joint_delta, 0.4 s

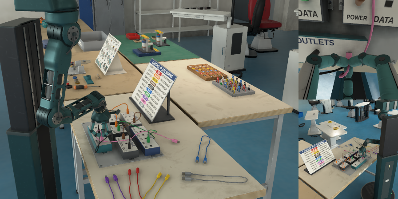R joints -64 -25 119 22 -61 145, 139 209 894, -1 0 -100, 8 -100 0, 3, tips 0 -8 136, 9 5 136, -9 5 137. Torso joints 828. Base. Camera 681 -1324 1744, -18 91 -37, 98 19 0

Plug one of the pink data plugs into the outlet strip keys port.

R496500469497516498504t500515488i480489482m522487481 T499
